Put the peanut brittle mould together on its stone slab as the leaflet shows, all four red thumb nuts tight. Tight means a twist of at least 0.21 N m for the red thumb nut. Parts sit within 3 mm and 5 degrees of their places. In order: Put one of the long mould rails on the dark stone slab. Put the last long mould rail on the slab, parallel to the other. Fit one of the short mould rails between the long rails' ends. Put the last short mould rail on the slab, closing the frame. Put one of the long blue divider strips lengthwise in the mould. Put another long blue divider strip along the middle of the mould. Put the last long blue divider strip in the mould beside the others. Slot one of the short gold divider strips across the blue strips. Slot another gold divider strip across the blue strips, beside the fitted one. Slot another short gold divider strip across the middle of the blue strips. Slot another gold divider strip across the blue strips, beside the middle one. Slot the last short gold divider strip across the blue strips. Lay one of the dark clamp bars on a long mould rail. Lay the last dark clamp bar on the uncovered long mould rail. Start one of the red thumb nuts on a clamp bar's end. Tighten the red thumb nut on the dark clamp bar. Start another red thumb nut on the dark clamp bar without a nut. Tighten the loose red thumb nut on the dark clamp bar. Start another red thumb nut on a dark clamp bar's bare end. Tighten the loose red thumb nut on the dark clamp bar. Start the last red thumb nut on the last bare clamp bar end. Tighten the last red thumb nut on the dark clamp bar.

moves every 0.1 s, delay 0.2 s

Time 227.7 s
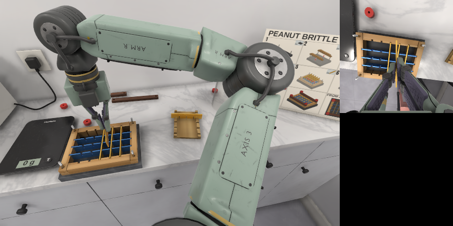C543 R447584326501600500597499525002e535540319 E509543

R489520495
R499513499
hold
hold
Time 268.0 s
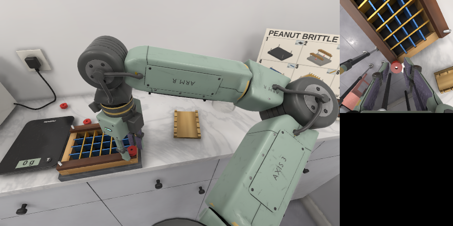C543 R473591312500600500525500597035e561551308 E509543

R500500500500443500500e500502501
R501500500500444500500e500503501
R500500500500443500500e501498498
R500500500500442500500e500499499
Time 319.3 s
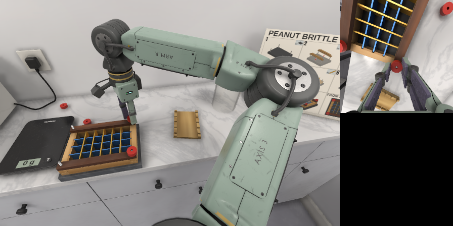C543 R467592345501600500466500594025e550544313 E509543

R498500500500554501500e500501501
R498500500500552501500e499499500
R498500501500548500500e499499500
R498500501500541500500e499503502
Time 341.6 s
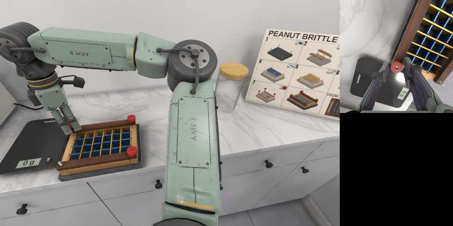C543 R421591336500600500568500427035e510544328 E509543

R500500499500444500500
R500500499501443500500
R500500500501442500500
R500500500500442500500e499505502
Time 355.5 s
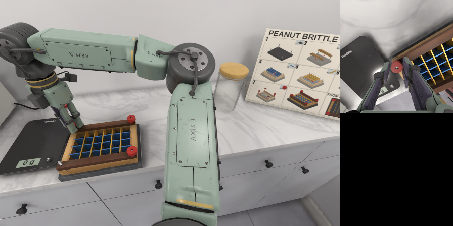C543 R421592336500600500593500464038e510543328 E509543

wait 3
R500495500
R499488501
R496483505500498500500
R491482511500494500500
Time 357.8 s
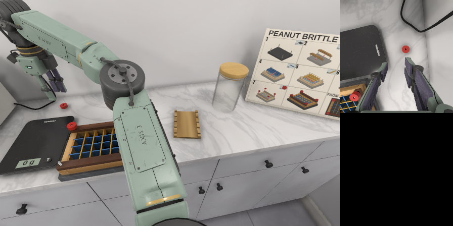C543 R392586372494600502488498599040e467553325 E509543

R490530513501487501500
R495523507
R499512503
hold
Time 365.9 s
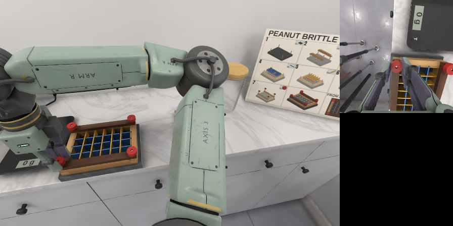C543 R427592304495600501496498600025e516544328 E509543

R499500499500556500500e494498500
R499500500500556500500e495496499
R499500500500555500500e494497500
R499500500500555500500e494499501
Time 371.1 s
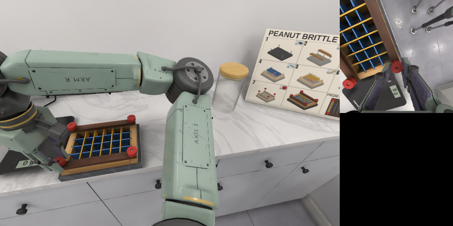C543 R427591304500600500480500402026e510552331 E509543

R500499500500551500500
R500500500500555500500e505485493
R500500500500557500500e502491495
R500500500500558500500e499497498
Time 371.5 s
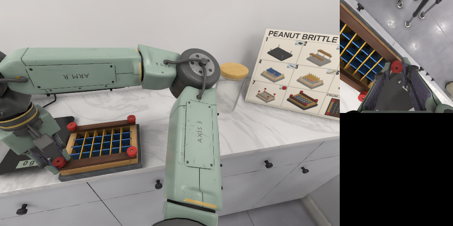C543 R427592304500600500427500431026e513544328 E509543

R500500500500557500500e498503501
R500500500500558500500e499500500
R500500500500558500500e499499500
R499500500500557500500e498501501
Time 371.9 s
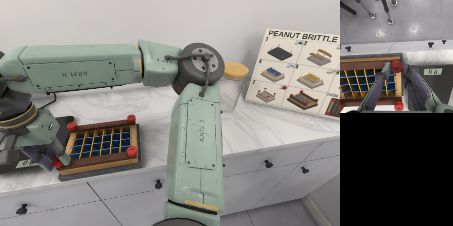C543 R427591304500600500400500509026e513543328 E509543

R499500500500558499500e498498499
R499500500500558499500e498500500
R499500500500557500500e499501501
R500500500500557500500e500500500
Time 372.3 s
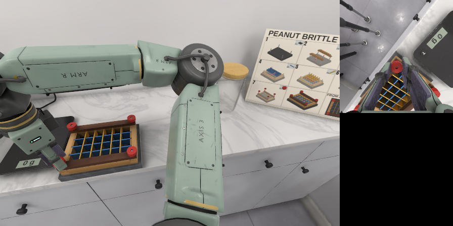C543 R427591304500600500441500581026e513543328 E509543

R499500500500557500500e500500500
R499500500500558500500e500500500
R499500500500557500500e500501501
R500500500500557500500e500500500
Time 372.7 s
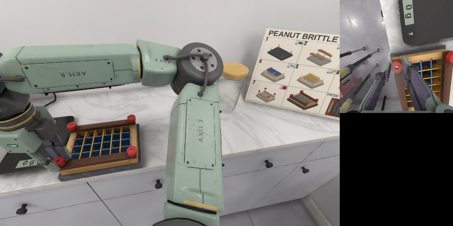C543 R427591304500600500520500598026e513543328 E509543

R500500500500558500500e501499499
R500500500500558500500e500502501
R500500500500557500500e500500500
R500500500500558500500e501498499
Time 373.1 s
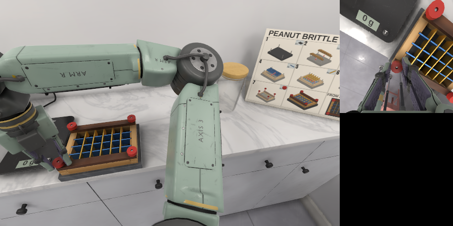C543 R427591304500600500587500550026e513543328 E509543

R500500500500558500500e500502501
R500500500500553500500e501498499
R500500500500546500500
R500500500500533500500
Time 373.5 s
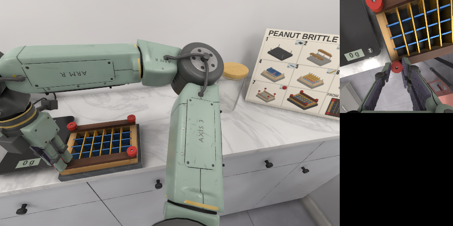C543 R427592304500600500595500468026e513543328 E509543

R500500500500516500500
R500500500500504500500
hold
hold
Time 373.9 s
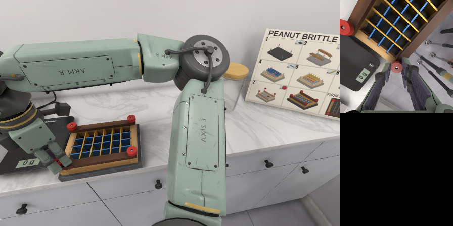C543 R427592304500600500576500435026e514539325 E509543

R500500500500500500514
R500500500500500500509
hold
hold
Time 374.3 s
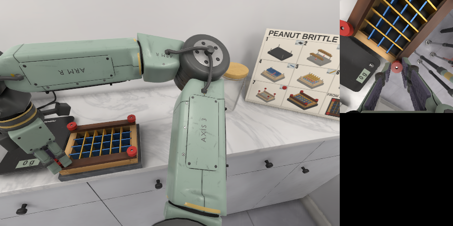C543 R427592304500600500575500434030e514539325 E509543

R500500500500491500500
R500500500500475500500e496515508
R499500500500460500500
R499500500500450500500
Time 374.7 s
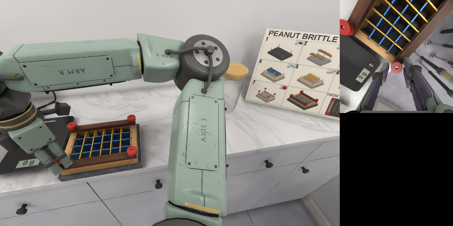C543 R427592304500600500582500442035e514541327 E509543

R500500499500445500500e491528512
R500500499500443500500e492522509
R500501500500443500500e496508503
R500500500500442500500e500499500
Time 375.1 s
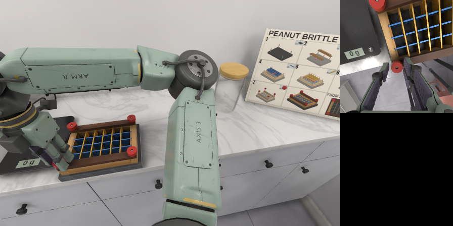C543 R427591304500600499599500512035e510552331 E509543

R501500499500443500500e499502501
R501500500500443500500e500498499
R500500500500444500500e500500500
R500500500500443500500e500500500
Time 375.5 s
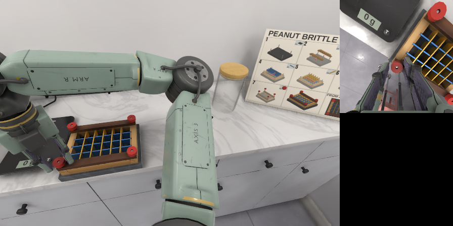C543 R427592304500600500556500583035e510552331 E509543

R500500500500442500500e501500500
R501500500500442500500e501500500
R500500500500443500500e502496499
R500500500500443500500e502497499
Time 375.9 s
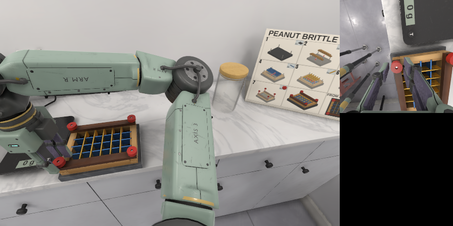C543 R427591304501600500476500597035e510552331 E509543

R500500500500443500500e501500500
R500500500500442500500e502500500
R500500500500443500500e500503501
R501500500500443500500e502500500
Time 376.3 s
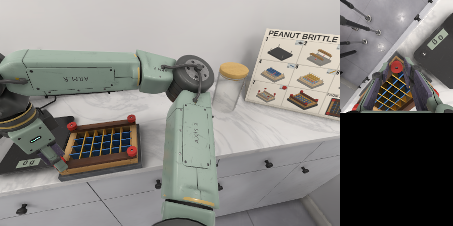C543 R427592304500600500411500546035e510551331 E509543

R500500501500443500500e501502501
R500500501500442500500e501499500
R499500500500442500500e501499500
R500500500500443500500e500501500
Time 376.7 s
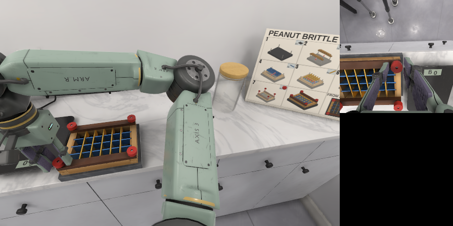C543 R427592304500600500406500465035e511552331 E509543

R500500500500447500500e500499499
R500500500500454500500e500500500
R500500500500468500465
R500500500500485500500
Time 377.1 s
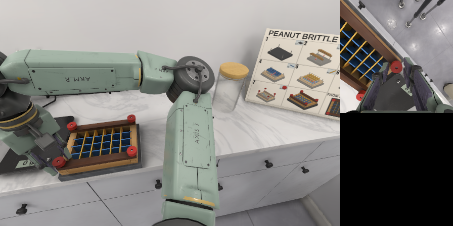C543 R427591304500600500461500408035e511551331 E509543

hold
hold
hold
hold
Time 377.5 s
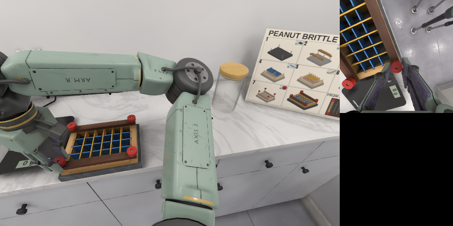C543 R427592304500600500481500402026e510553332 E509543

R500500500500509500500
R500500500500524500500
R500500500500540500500
R500500500500550500500e509473489
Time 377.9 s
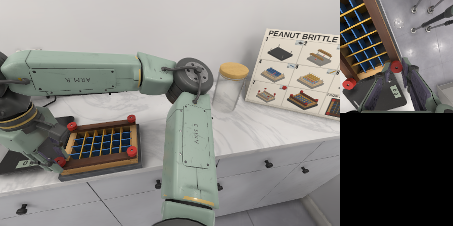C543 R427592304500600500472500404026e511551331 E509543

R500500500500556500500e506479491
R500500500500556500500e502490495
R500500500500557500500e499501500
R500500500500558500500e499500500
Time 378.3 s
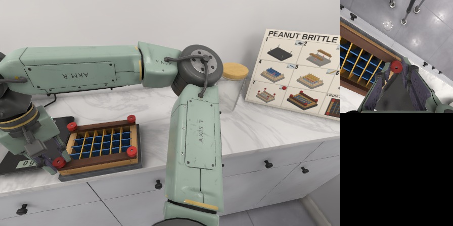C543 R427592304500600500415500448026e513543328 E509543

R500500500500556500500e500498499
R500500500500558500500e499502501
R500500500500557500500e500500500
R500500500500558500500e500498499
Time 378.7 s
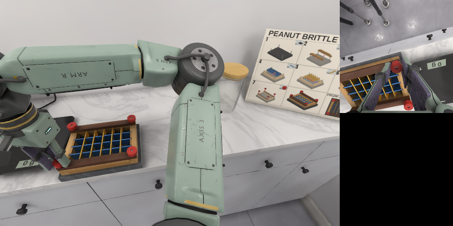C543 R427592304500600500404500529026e513544328 E509543

R500500500500557500500e498503501
R500500500500557500500e499500500
R500500500500558500500e499499500
R500500500500558500500e499502501
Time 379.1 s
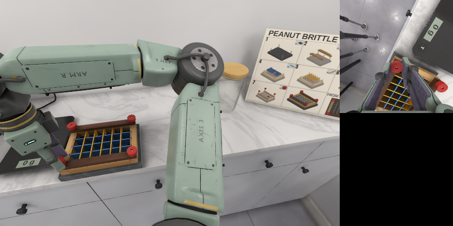C543 R427592304500600500458500591026e513543328 E509543

R500500500500557500500e500499499
R500500500500556500500e500500500
R500500500500558500500e499502501
R499500500500558500500e500499500
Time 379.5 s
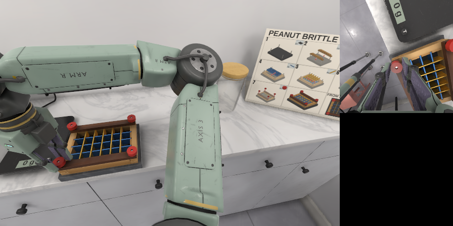C543 R427592304500600500540500592026e513543328 E509543

R499500500500558500500e500500500
R500500500500558500500e501496498
R500500500500558500500e501499500
R500500500500557500500e500504502
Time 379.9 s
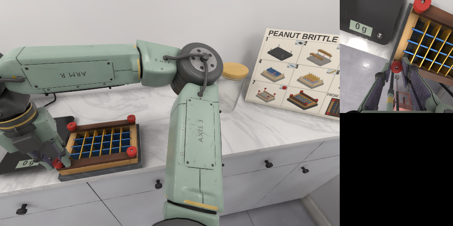C543 R427592304500600500595500530026e513543328 E509543

R500500500500552500500e501501500
R499500500500546500500
R499500500500533500500
R499500500500516500500
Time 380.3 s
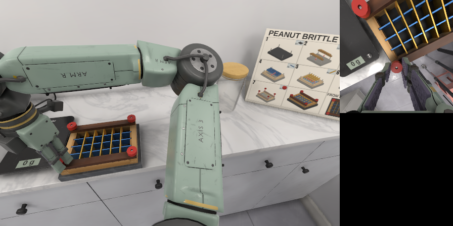C543 R427592304500600500588500453026e513541327 E509543

hold
hold
R499500500500500500515
R499500500500500500509
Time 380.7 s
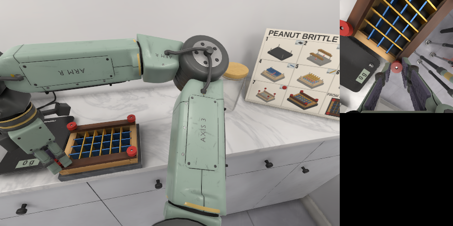C543 R427592304500600500576500435026e514539326 E509543

hold
hold
R500500500500497500500
R500500500500483500500e499512507
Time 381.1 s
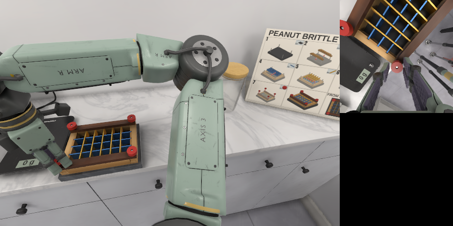C543 R427592304500600500575500434035e514539326 E509543

R500500500500467500500
R500500500500454500500
R500500500500446500500
R500500500500443500500
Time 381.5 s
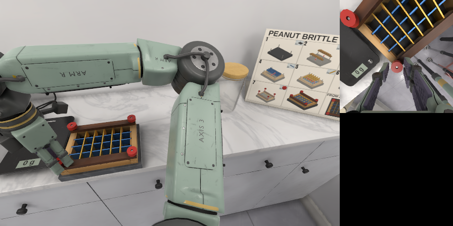C543 R427592304500600500592500462035e512546329 E509543

R500501499500443500500e495513505
R500500499500443500500e499505502
R501500499500442500500e499501500
R500500500500443500500e500497499
